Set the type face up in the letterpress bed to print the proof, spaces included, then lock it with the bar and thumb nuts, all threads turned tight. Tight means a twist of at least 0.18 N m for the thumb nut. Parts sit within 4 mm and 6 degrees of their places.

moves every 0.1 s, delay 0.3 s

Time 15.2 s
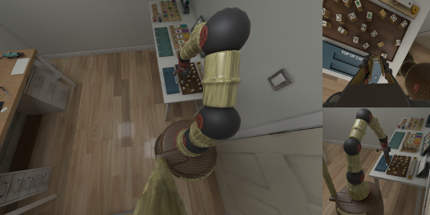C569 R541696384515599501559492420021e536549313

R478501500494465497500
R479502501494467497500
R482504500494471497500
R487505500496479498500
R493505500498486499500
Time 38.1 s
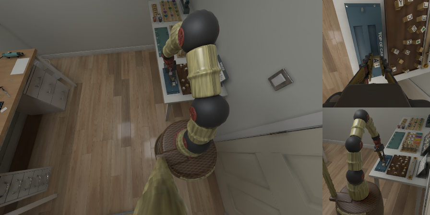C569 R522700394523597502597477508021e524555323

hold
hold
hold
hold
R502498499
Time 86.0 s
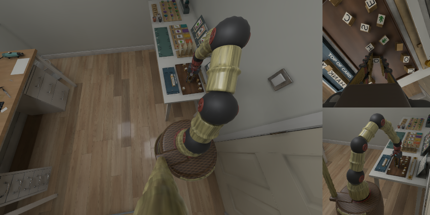C569 R561711397500600500593500462022e551561329

R497470500500499499500
R488471504500496498500
R476479510500492496500
R465488515500488495500
R458491519500486494500
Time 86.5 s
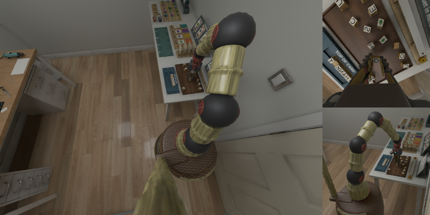C569 R560701398501600500593499463021e550557325

R455494519500485493500
R454497519500485493500
R456500518499485494500
R458502517499486494500
R465504515499488495500
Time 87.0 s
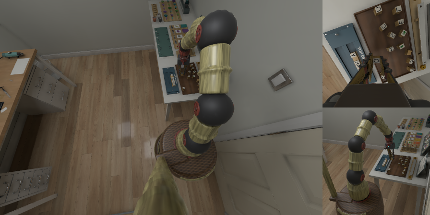C569 R540696407512599501598488487021e538556326

R474504511500491497500
R482505507500494498500
R489506504500496499500
R494506502
R498502501500499500500
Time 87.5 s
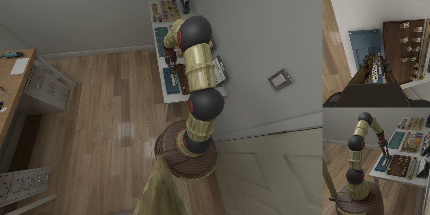C569 R521698415522598503597478509021e525563333

hold
hold
hold
R501499499
R502499499
R503499499
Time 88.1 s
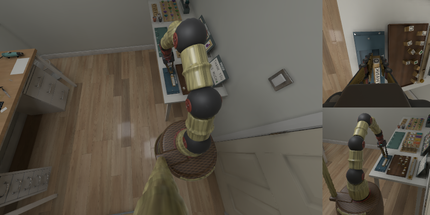C569 R518701416523597503597477512021e522566335

hold
hold
hold
R501503500
R501507500
R502509500
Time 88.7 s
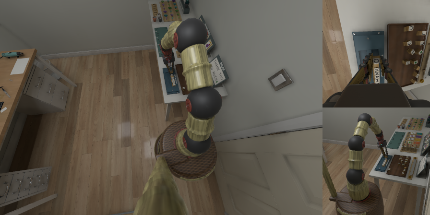C569 R519701416523597503597477512021e522566335

R502508500
R503506499
R503504499
R502503499
R501502498
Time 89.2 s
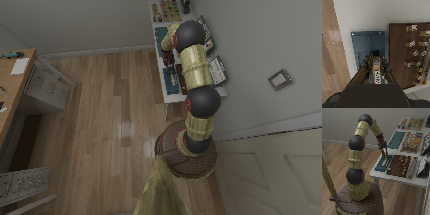C569 R519706416523597503597477512021e522568336

R501502498500500504500
R501501498499500508500
R503501498499500511500
R504502498499500512500
R504503498499500510500
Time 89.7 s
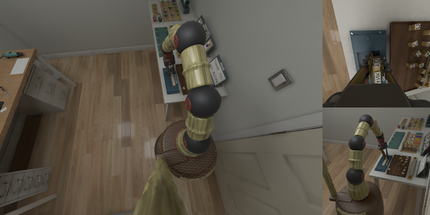C569 R520708416519598502597481512021e523569337

R504502499499500508500
R503501499499500505500
hold
hold
R501500498500500499510
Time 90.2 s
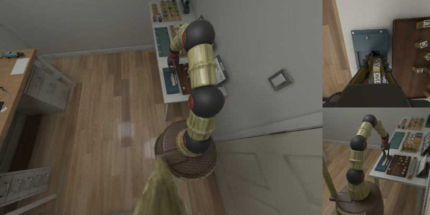C569 R521709416500600500599500512021e530568338

hold
hold
hold
hold
R500498499
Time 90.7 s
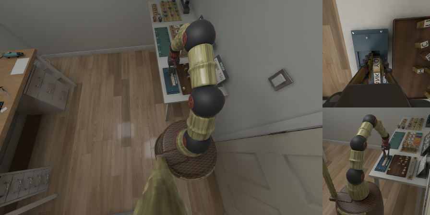C569 R521709416500600500599500512023e531569338

R500497499
R500490499
R501482500500502500500
R505478503500511500500
R509480506500521500500
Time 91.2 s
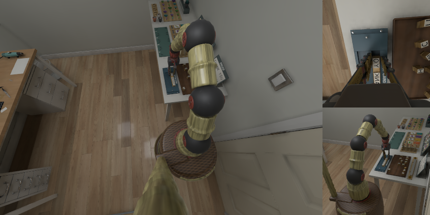C569 R521709415500600500599500512031e530569338

R512486510500529501500
R514492512500535501500
R515496511500537500500
R515496511500537500500
R514496511501537500500
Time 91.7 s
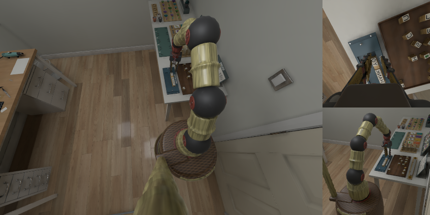C569 R525700419500600500597500477031e532565336

R514496511501537500500
R514497511500537500500
R514497512500537500500
R514498511500537500500
R514497511501537500500
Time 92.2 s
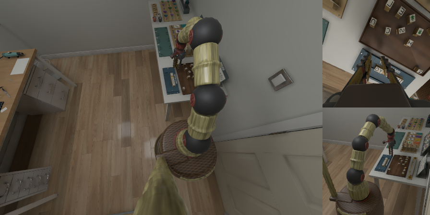C569 R533699426500600500559500419031e536568339

R514498511501537500500
R514499511500537500500
R514500511500536500500
R514500511500536500500
R514499511501537500500
